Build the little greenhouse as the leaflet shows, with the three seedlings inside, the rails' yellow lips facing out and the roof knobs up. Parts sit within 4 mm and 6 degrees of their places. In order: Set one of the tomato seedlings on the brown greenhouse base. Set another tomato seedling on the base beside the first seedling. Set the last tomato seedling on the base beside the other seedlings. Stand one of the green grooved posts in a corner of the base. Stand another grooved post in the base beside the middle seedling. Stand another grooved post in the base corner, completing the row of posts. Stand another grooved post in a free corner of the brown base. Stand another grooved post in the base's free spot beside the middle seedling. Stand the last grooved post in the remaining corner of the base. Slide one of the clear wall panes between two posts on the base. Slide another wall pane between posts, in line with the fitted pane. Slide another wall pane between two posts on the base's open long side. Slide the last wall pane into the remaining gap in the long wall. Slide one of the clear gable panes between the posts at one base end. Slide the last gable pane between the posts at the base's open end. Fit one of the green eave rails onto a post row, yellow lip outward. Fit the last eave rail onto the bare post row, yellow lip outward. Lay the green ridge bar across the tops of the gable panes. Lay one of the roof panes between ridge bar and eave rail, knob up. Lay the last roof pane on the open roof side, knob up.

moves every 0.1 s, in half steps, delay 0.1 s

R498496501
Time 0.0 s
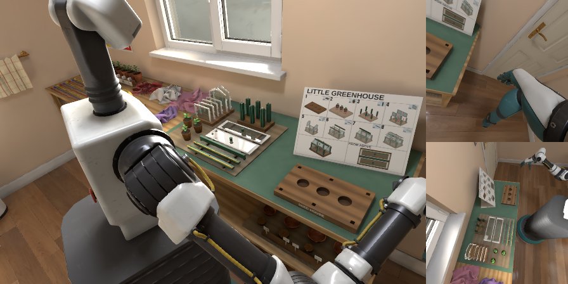C535 R613652342500600500585500552096t515488623i521606624m504606625r487607622l472604602e521630304

E491499
E467498
R496496501 E433496
E401493
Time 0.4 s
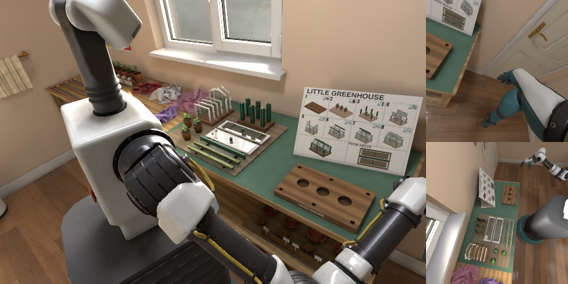C535 R613653342500600500585500552096t515488623i521606624m504606625r487607622l472604602e521630304

E377492
E367491
E374492
E395493
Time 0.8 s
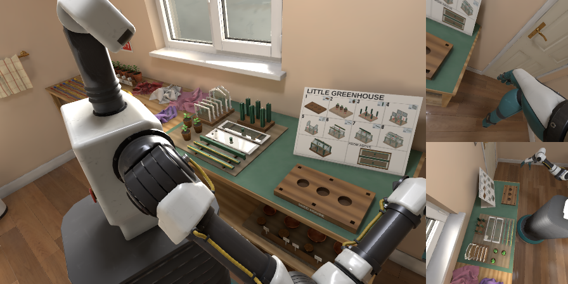C535 R612653342500600500585500552096t515488623i521606624m504606625r487607622l472604602e521630304

E429495
hold
hold
hold
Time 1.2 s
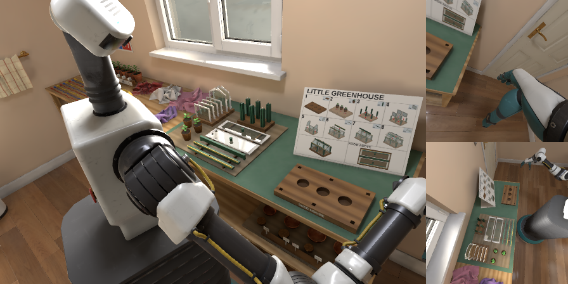C535 R612653341500600500585500552096t515488623i521606624m504606625r487607622l472604602e521630304

hold
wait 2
R498496504500498500500t500501500i500499500m500499500r500499500l500499500
R493498516500492500500t500512501i500488501m500488500r500488500l500491505
R488502529500484500500t500512501i500486501l500492504
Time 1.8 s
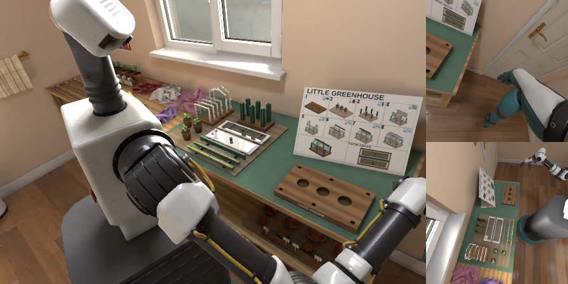C535 R612653342500600500585500553096t515489623i521604625m504605625r487606622l472603603e521630304

R483506543500474498500t500514501i500487500m500488500r500489500
R481508551500468498500t500504501i500499500m500499500r500494500l501494502
R478508557500468500500t500516501i500493501m500495500r500493500l500496502
R476508559500466500500t500503500i500497500m500495500
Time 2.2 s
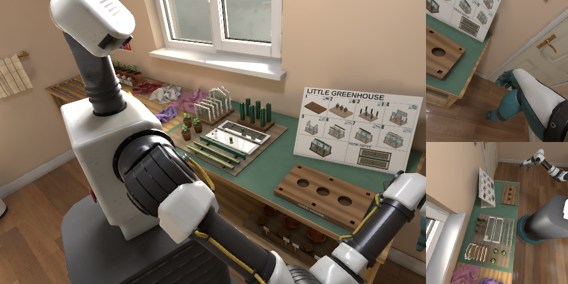C535 R609655351500600500573500569075t515503625i521591625m504594625r488592622l473591609e521633311

R478508559500466500500t500500499m500495500
R478510557500466500500t500500499i500499500
R478510559500464500500t501514499i500493500m500496500
R478510559500466500500t500499500i500501500m500499500
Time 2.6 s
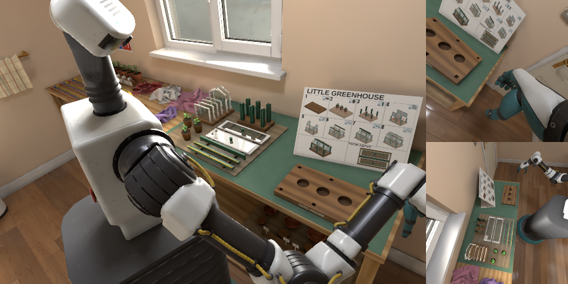C535 R605658364500600500553500585064t515509625i521586626m504588625r488588622l472590609e523635320

R478508559500466500500i500502500
R476508557500466500500i500504500
R479508555500468500500
R481506553500470500500
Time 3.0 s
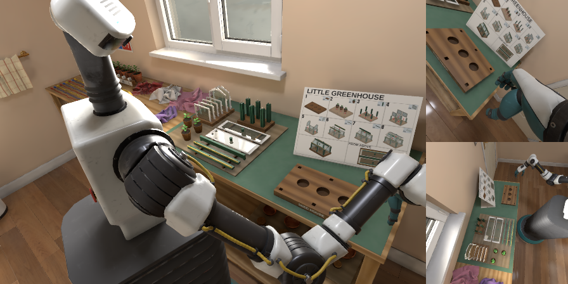C535 R601660374500600500533500594065t515507625i521587626m504587625r488588622l472590609e524635328

R483506543500474500500
R486504531500480500500
R491500515
hold
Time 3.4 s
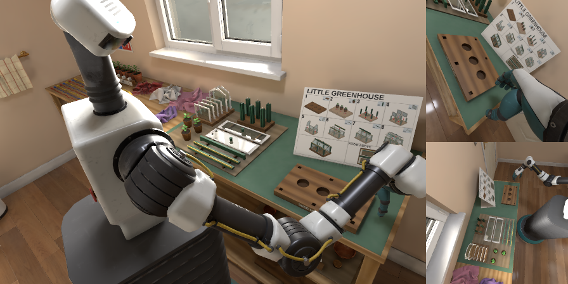C535 R598662384500600500513500599066t515507625i521587626m504587625r488588622l472590609e525635338

hold
R498496500
hold
R498494502
R496492502
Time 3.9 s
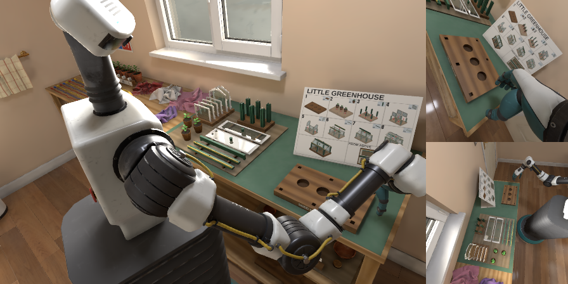C535 R598662384500600500513500599066t515507625i521587626m504587625r488588622l472590609e525635338

hold
hold
hold
B500501502
B499506509
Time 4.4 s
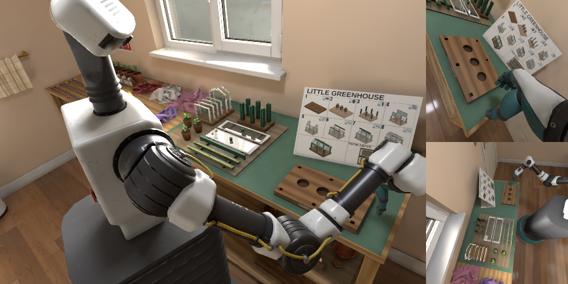C535 R598661384500600500513500599066t515507625i521587626m504587625r488588622l472590609e525635338

B497514519
B494522530
B492529540
B491535549
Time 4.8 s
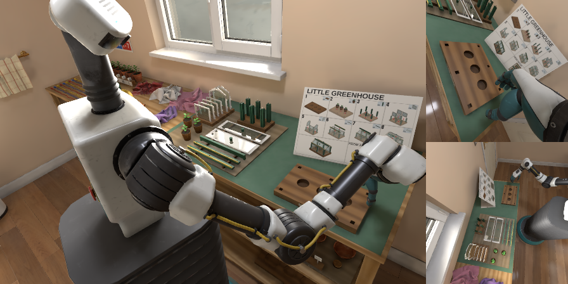C535 R592662401500600500506500600066t515507625i521587626m504587625r488588622l472590609e521635352

B489541558
B487546565
B486550570
B484553575
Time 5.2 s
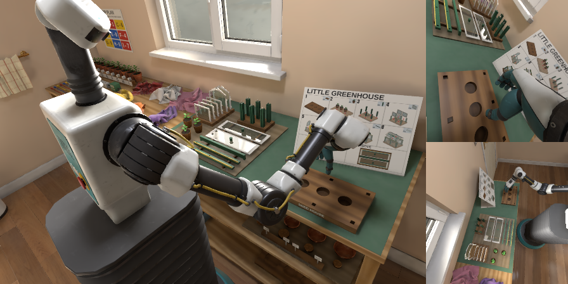C535 R569662441500600500488500599066t515507625i521587626m504587625r488588622l472590609e507635382

B484554577
B484555579
B483556579
B484554576
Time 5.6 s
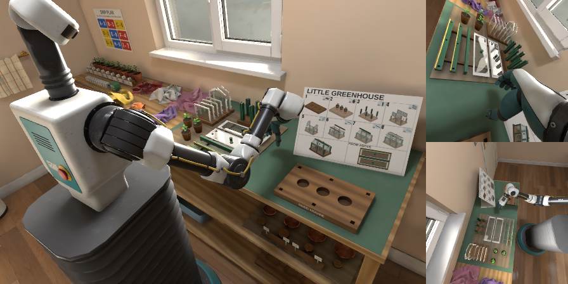C535 R535661481500600500468500595066t515507625i521587626m504587625r488588622l472590609e491635406

B485551573
B486548568
B488543561
B490538554
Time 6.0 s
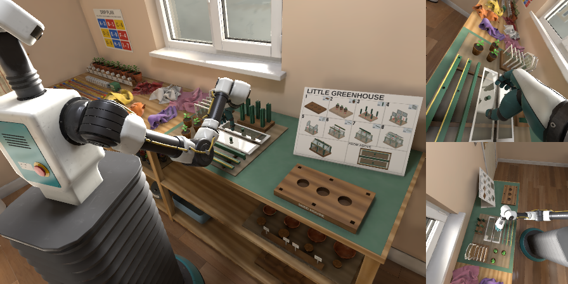C535 R486661517500600500446500584066t515507625i521587626m504587625r488588622l472590609e458635436

B491532545
B493526536
B496518526
B498510514
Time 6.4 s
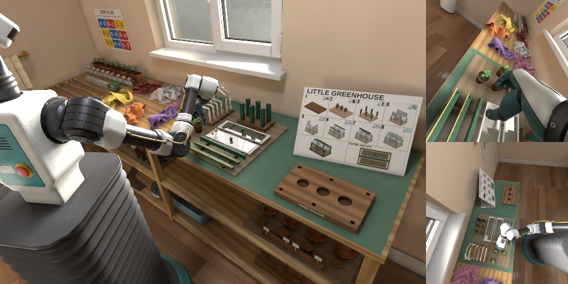C535 R456661531500600500435500576066t515507625i521587626m504587625r488588622l472590609e442635446

hold
hold
hold
hold
